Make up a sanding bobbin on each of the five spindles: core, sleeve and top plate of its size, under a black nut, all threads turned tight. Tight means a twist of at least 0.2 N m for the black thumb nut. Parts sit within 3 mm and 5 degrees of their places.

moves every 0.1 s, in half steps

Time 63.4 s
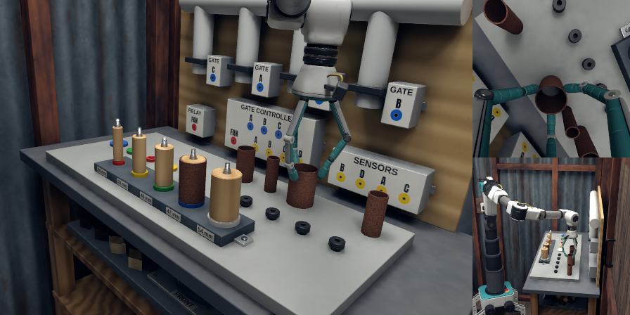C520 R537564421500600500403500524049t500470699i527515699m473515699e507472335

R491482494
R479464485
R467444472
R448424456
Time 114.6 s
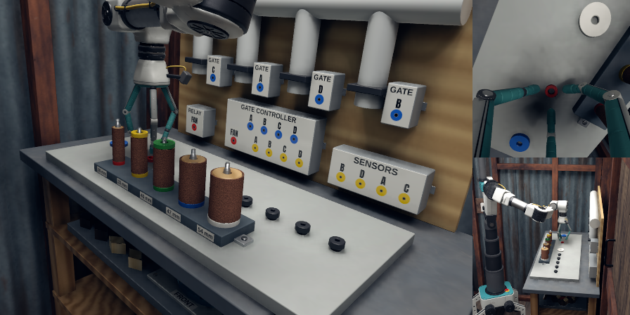C520 R454572467500600500431500427045t500471699i525514699m475514699e491490384

R496510498t500502500i498499500m502499500
R496522498t500504499i496497499m505497499
R496534498t500502500i499499500m501499500
R497534500t500503499i497498499m503498499
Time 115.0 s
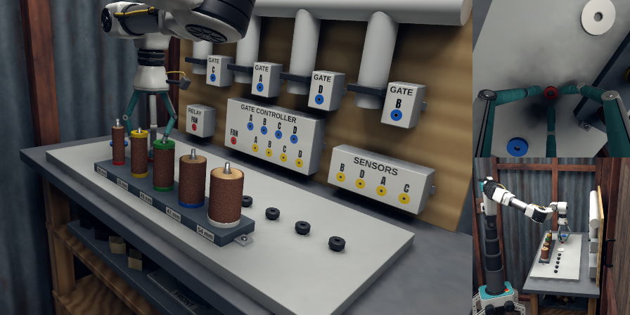C520 R454576467500600500431500427039t500474699i522513699m478513699e491491384

R499526498t500500501i501501501m499501501
R499516498
R499508498
hold
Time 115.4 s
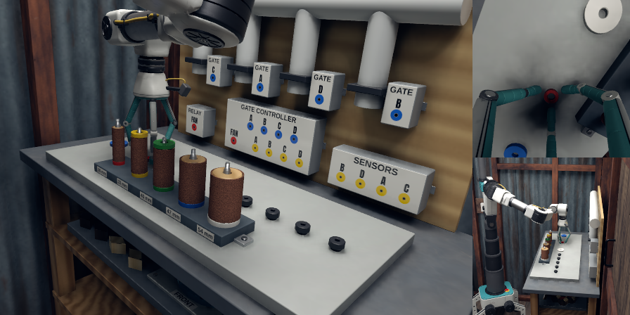C520 R454578467500600500431500427040t500474700i523513699m477513700e490493384

hold
Rt500503500i498498500m502498500
Rt500506500i496497500m504497500
hold
Rt500506500i496498500m504498500
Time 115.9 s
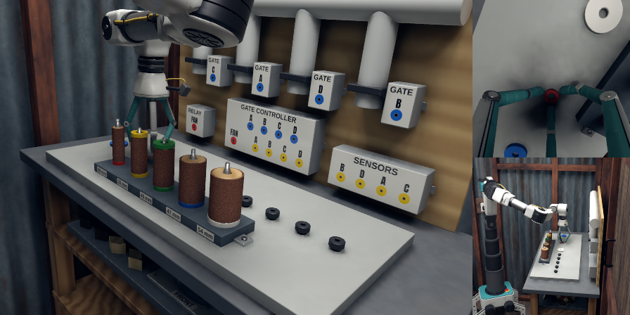C520 R454578467500600500431500427032t500479700i520511699m480511699e490493384

Rt500505500i496498500m504498500
Rt500505500i496498500m504498500
Rt500505500i496498500m504498500
Rt500506500i496498500m504497500
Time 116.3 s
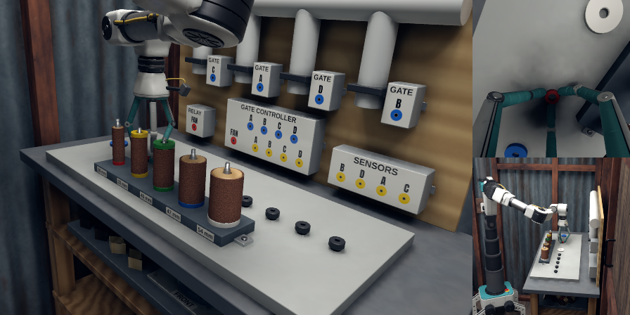C520 R454578468500600500431500427024t500483700i517510699m484510699e490493384

Rt500503499i497498499m503498499
Rt500506497i491495497m508495497
R496500495t500506497i490494496m509495496
R496490495i491495497
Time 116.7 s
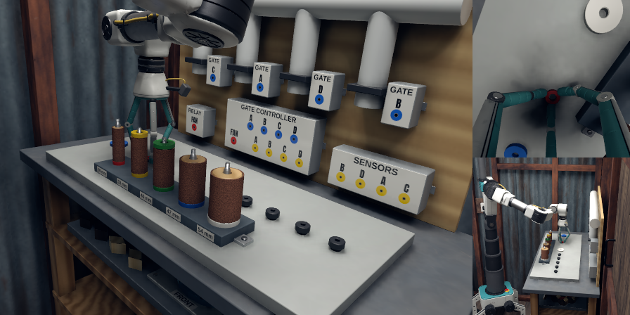C520 R454578467500600500431500427021t500485699i516509699m485508699e490493384

R496476495
R493450490
R488424484
R479402471
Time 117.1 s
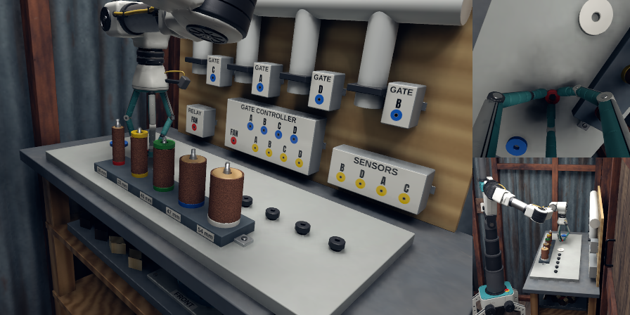C520 R453574467500600500431500427021t500485699i516509699m485508699e491491383

R471390457
R464386444e527452475
R459390434
R456408430m509497497
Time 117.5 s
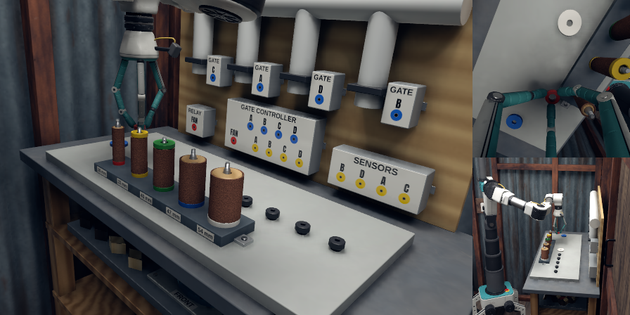C520 R448554458500600501431501428021t500485699i516509699m485508699e496483379

R456428430
R461458440
R469480451
R477496469
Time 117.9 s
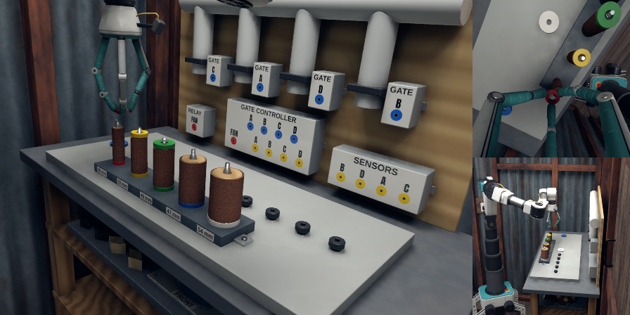C520 R442546448500600501431501428021t500485699i516509699m485509699e498480376

R486500481
hold
hold
hold
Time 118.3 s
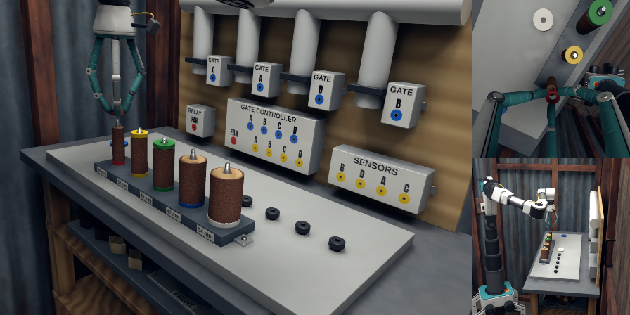C520 R440546446500600500431500428021t500485699i516509699m485509699e498480375

R497498500
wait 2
R498502501
R498506501
R498514501
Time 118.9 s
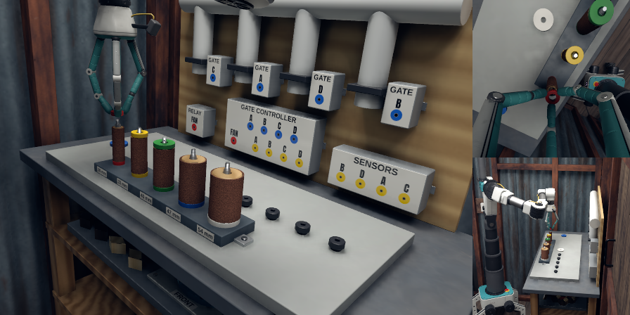C520 R441546446500600500431500428021t500485699i516509699m485509699e498481375

R497520500
R497524500
R497526500
R497522500
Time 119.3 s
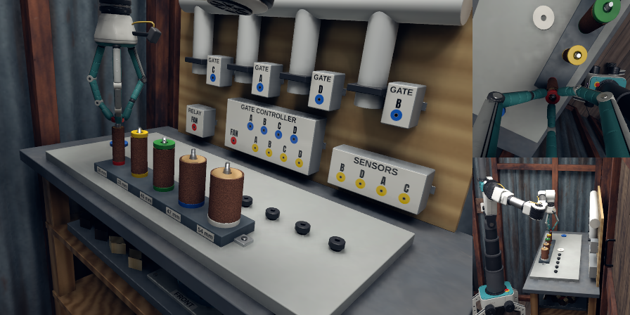C520 R441550446500600500431500427021t500485699i516509699m485509699e498482375

R496516498
hold
hold
hold
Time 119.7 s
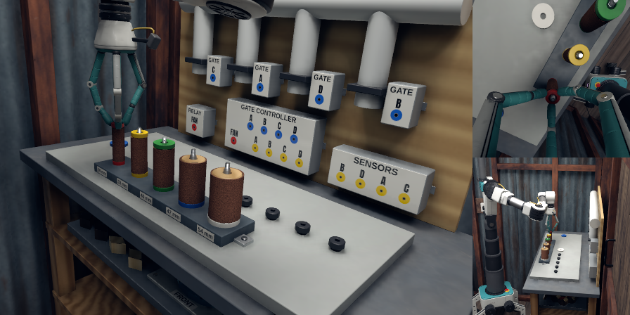C520 R441553446500600500431500427021t500485699i516509699m485509699e498483375

Rt500504499i493497498m507498498
R497494500t500501500i497499500m502499500
R497486500t500499500i501500500m499500500
R497474502t500499500i501500500m499500500
R492456516t500498500i501501500m498501500
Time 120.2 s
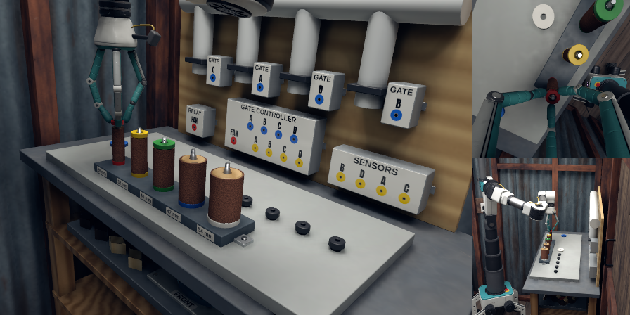C520 R440550447500600500431500428025t500484699i518510700m484510699e498483375

R486446535t500498500i502501500m498501500
R477458567t500493500i505503500m495503500
R469484593t500487500i509505500m490505500
R465514608t500483500i513508500m486508500
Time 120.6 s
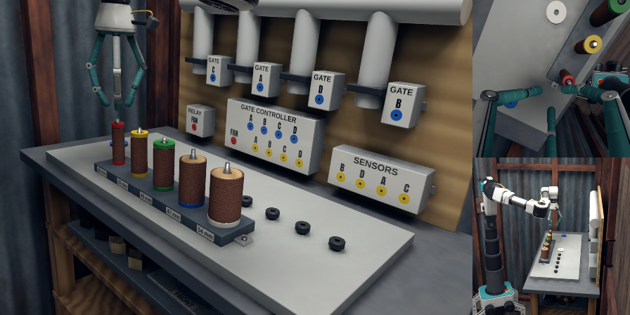C520 R437545458500600500431500428043t500473699i525514700m476514699e494481384

R463536609i509505500m490506500e443516584
R465552605e443520574
R466562599t500498500
R468572595
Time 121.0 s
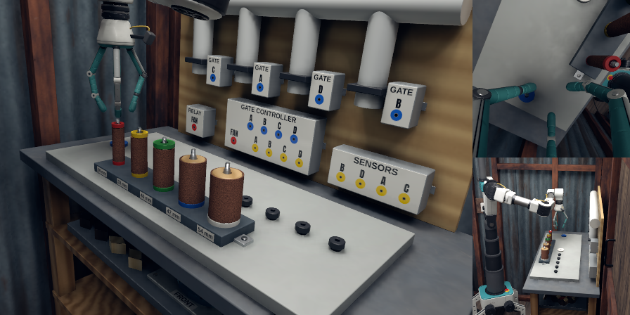C520 R432554476500600499431499428060t500464699i532518700m468518699e484484398

R469576590
R474574579
R478568568
R482558550
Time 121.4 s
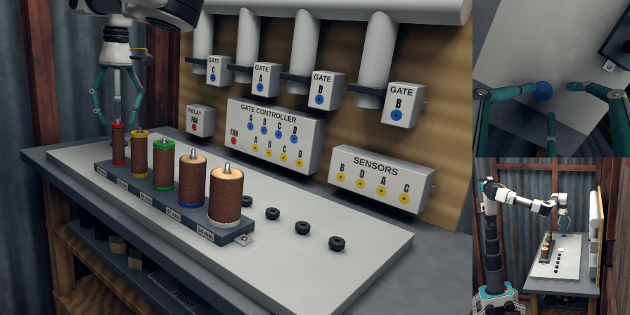C520 R428565488500600499431499427060t500463699i532518700m468518699e472489408

R487544537
R491526522
R494514509
R497504502
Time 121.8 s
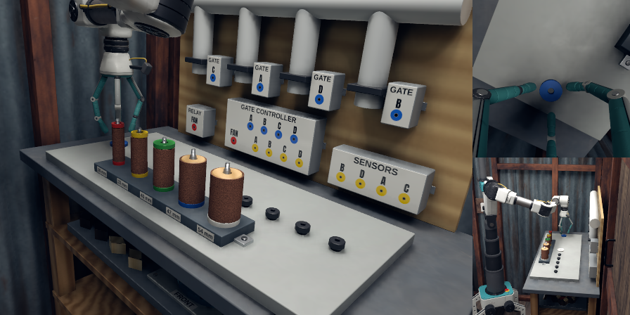C520 R427571493500600500431500427060t500463699i532518700m468518699e468492411

hold
hold
R497510500
R497522500
R496534498
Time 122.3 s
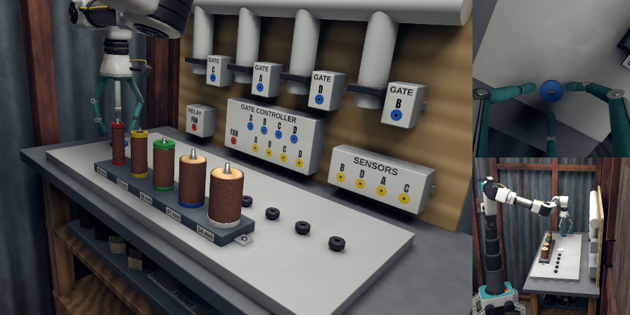C520 R427573493500600500431500427060t500463699i532518700m468518699e467493411

R496534498
R496528498
R499516498
R499508498
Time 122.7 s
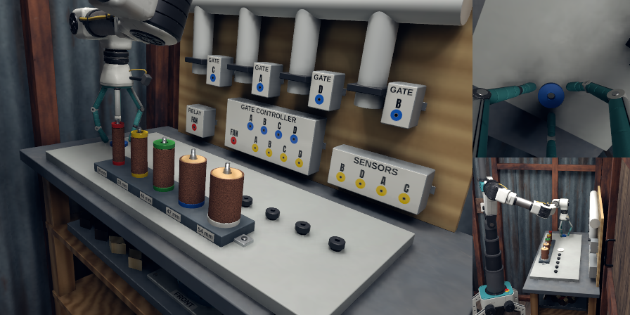C520 R426578493500600500431500427060t500463699i532518700m468518699e466495410

hold
hold
Rt500505500i496498500m504497500
hold
hold
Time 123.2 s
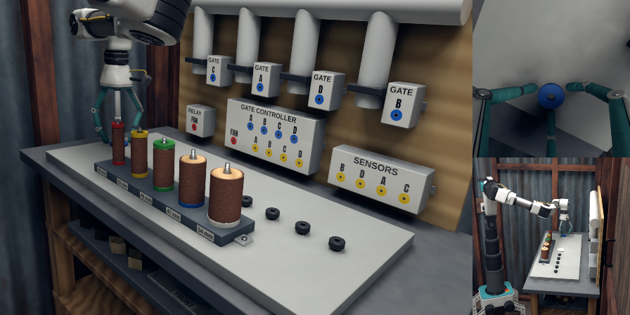C520 R426578493500600500431500427055t500467699i530517699m471517699e466495411

Rt500505500i496498500m504498500
Ri496498500m504498500
Rt500504500i496498500m504498500
Rt500504500i496498500m504498500
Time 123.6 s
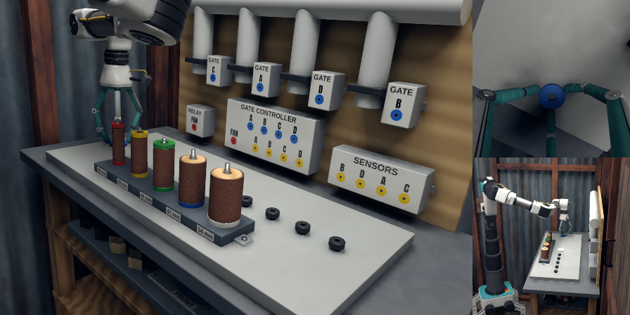C520 R426578493500600500431500427046t500472699i527516699m474515699e466495411

Rt500504500i496498500m504498500
Rt500499500i496498500m504498500
Rt500503499i496497499m504497499
Rt500507498i491495498m509495498
Rm508495498
R500494497m509495498
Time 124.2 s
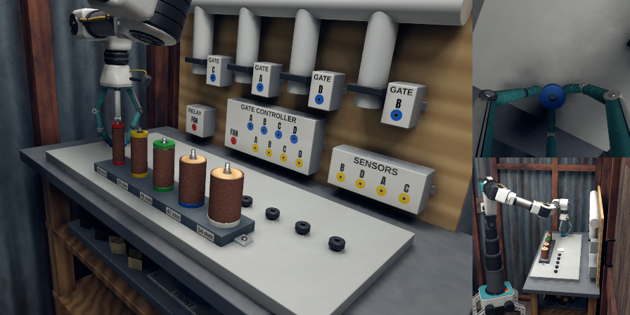C520 R426578493500600500431500427043t500475699i526515699m476514699e466495411

R501484494
R508468484i492495498
R518446467
R534432445
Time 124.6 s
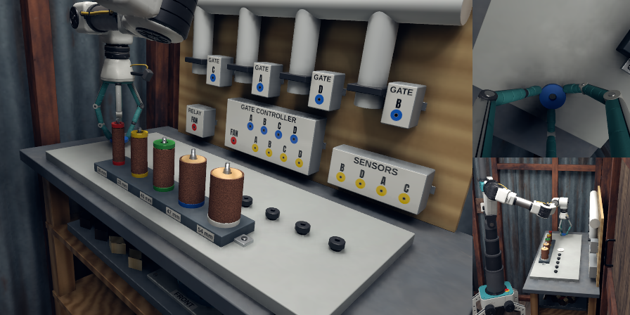C520 R428573490500600500431500428042t500475699i526515699m476514699e469494409

R549426424e579464442
R557426409
R563430399
R565436393
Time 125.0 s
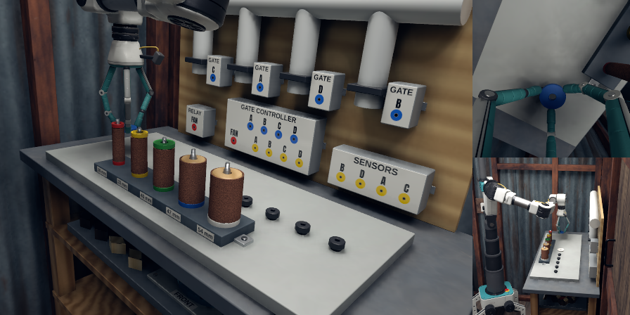C520 R438562476500600501431501428042t500475699i526515699m476514699e483488397

R567440391
R568446390
R568448390
R568454390
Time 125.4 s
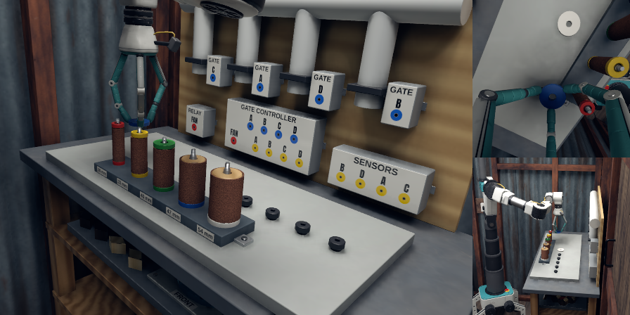C520 R450553458500600501431501428042t500475699i526515699m476514699e495483380

R570456389
R571462388
R570464386
R572468385
